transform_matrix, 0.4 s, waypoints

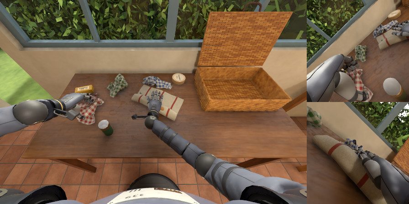R 607 0 -2, 50 -7 -86, 86 -11 50, 30, tips 55 104 74, 27 144 97, 4 153 102, -18 145 98, -40 123 85. L 443 319 203, 17 -3 -98, -97 17 -18, 70, tips 15 -5 125, 21 -89 126, 4 -89 125, -13 -90 122, -27 -88 110. Base. Head 0 52. Camera 125 0 664, 62 0 -79, 0 -100 0
right matrix: 0.134 0.856 0.499 0.607 0.991 -0.113 -0.072 0.000 -0.006 0.504 -0.863 -0.002; gripper: 0.030; thumb: 0.055 0.104 0.074; index: 0.027 0.144 0.097; middle: 0.004 0.153 0.102; ring: -0.018 0.145 0.098; little: -0.040 0.123 0.085
left matrix: -0.173 -0.970 0.173 0.443 -0.985 0.170 -0.028 0.319 -0.002 -0.175 -0.985 0.203; gripper: 0.070; thumb: 0.015 -0.005 0.125; index: 0.021 -0.089 0.126; middle: 0.004 -0.089 0.125; ring: -0.013 -0.090 0.122; little: -0.027 -0.088 0.110
base: 0.000 0.000 0.000
head: 0.001 0.907

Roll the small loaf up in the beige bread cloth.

right matrix: 0.118 0.858 0.499 0.627 0.993 -0.100 -0.063 -0.012 -0.004 0.503 -0.864 -0.003; thumb: 0.056 0.104 0.075; index: 0.026 0.144 0.097; middle: 0.004 0.154 0.102; ring: -0.017 0.144 0.098
left ring: -0.013 -0.089 0.122; little: -0.028 -0.091 0.108
head: -0.003 0.907
